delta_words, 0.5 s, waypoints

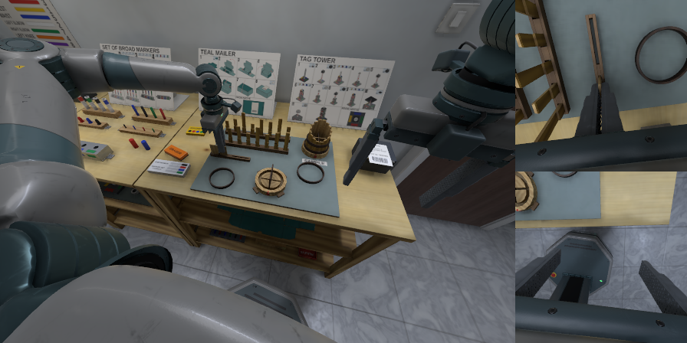R 250 276 193, 0 100 0, 93 0 -38, 128. L -142 463 517, 0 100 0, -21 0 -98, 3. Base. Camera 521, 0 76 65, 100 0 0

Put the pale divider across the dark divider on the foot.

R right 0 L right 3 up 63 near 2 tipright 2 close 3 B500500500
